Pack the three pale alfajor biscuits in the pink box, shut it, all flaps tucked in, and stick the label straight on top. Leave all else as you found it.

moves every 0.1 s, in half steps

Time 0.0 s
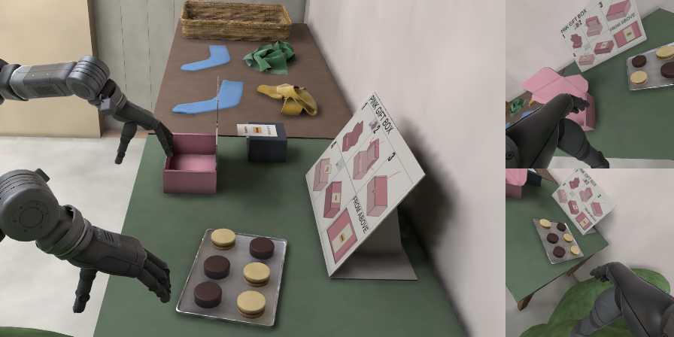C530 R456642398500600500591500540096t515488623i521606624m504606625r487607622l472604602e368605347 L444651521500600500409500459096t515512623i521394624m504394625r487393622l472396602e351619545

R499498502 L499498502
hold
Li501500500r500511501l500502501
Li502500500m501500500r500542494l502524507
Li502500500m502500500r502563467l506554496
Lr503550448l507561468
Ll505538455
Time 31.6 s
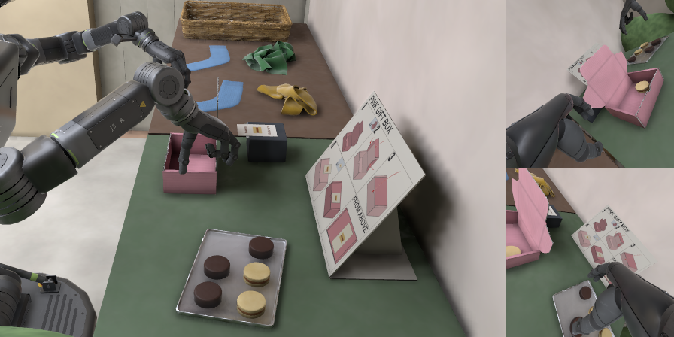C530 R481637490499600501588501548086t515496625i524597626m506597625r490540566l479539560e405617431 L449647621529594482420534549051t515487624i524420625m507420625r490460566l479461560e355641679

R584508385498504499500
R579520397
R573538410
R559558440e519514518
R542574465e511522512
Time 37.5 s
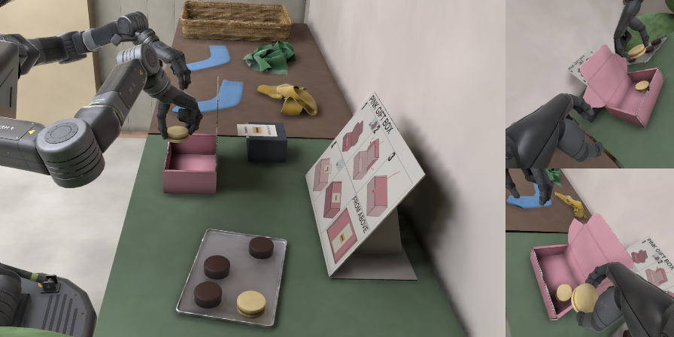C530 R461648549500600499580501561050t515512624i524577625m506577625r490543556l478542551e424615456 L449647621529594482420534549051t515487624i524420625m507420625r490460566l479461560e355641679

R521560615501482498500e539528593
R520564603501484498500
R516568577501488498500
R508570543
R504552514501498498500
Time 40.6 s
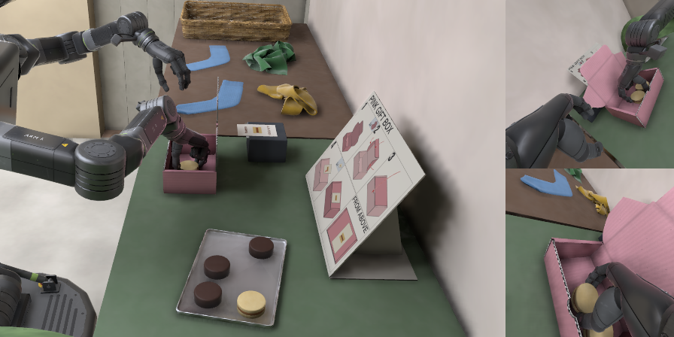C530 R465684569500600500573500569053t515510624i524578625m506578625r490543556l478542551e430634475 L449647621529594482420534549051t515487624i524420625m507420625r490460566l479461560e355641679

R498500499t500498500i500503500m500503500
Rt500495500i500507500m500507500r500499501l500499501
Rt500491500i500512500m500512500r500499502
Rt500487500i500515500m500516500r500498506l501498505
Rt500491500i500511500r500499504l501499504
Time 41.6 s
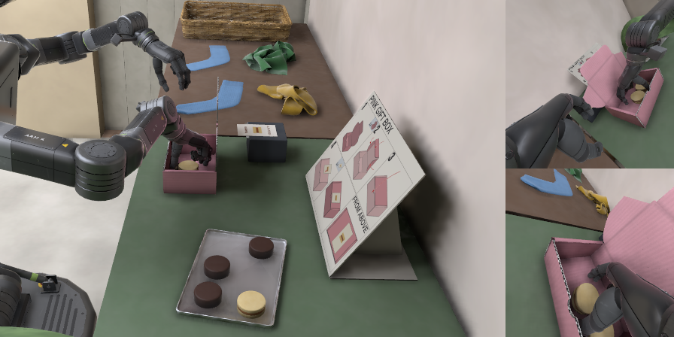C530 R465685569500600500573500569086t515496624i524597626m506597625r490540565l478539559e430634475 L449647621529594482420534549051t515487624i524420625m507420625r490460566l479461560e355641679

R498462496
R497428497
R493402499e503448500
R488390493e501440496
R483392467502506501500e493442474
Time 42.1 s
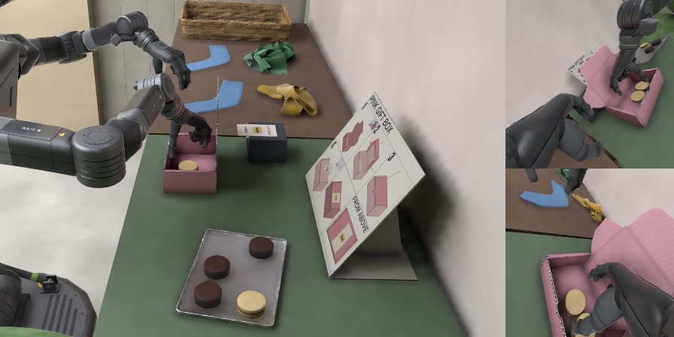C530 R464667569500600500573500569086t515496624i524597626m506597625r490540566l478539559e430625474 L449647621529594482420534549051t515487624i524420625m507420625r490460566l479461560e355641679

R479402435502512501500
R479414401500520500500
R478426380500524500500
R480432368499526502500
R483436368499524502500e448472406
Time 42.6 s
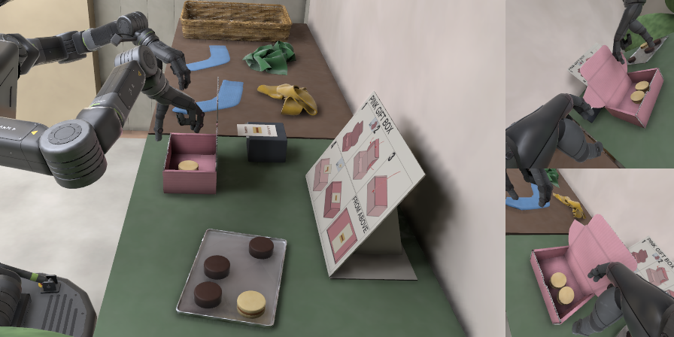C530 R460648548501600501582499557086t515496624i524597626m506597625r490540566l478539559e423616455 L449647621529594482420534549051t515487624i524420625m507420625r490460566l479461560e355641679

R494442364499522502500e439478404
R505452363499520502500e437490413
R525466362499518502500e438506422
R539478360500514500500e439510433
R554492365500510500500e442514441
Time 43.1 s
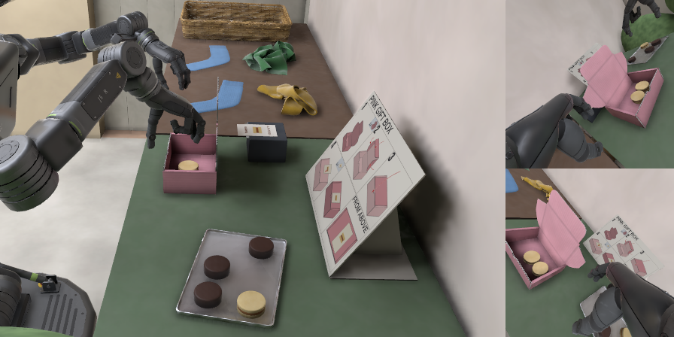C530 R463636510500600500591500541086t515496624i524597626m506597625r490540566l478539559e408614433 L449647621529594482420534549051t515487624i524420625m507420625r490460566l479461560e355641679

R560500370500508500500
R566506370499508502500
R566504372500506500500
R566506370498506499500
R564504371498506499500
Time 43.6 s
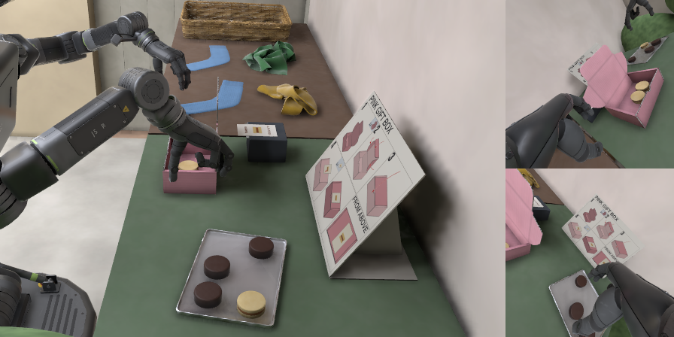C530 R480637478500600501593500536086t515496624i524597626m506597625r490540566l478539559e399618425 L449647621529594482420534549051t515487624i524420625m507420625r490460566l479461560e355641679

R567504371498506499500e500500500
R567506374498506499500e509496508
R561518387498506499500e515502513
R557536401498506499500e524510518
R547560432e521516515
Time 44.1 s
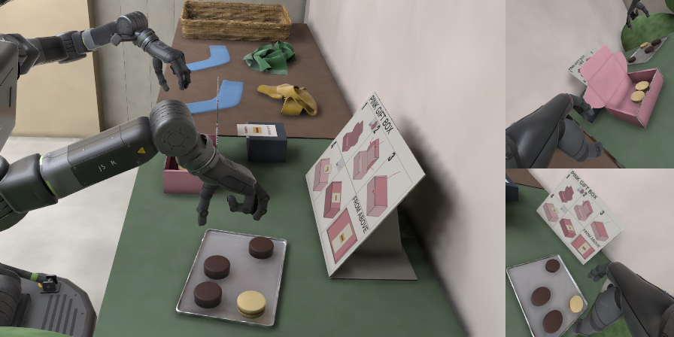C530 R495640450499600501595500531086t515496624i524597626m506597625r490540566l478539559e402619427 L449647621529594482420534549051t515487624i524420625m507420625r490460566l479461560e355641679

R536576460
R527586484
R522590492
R522590495
R522590495
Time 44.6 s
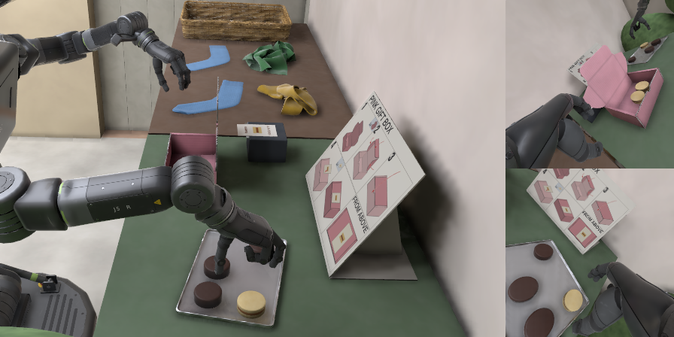C530 R504663441500600500595500530086t515496624i524597626m506597625r490540566l478539559e405626430 L449647621529594482420534549051t515487624i524420625m507420625r490460566l479461560e355641679

R519584496
R515572494
R508542499
hold
R499498502
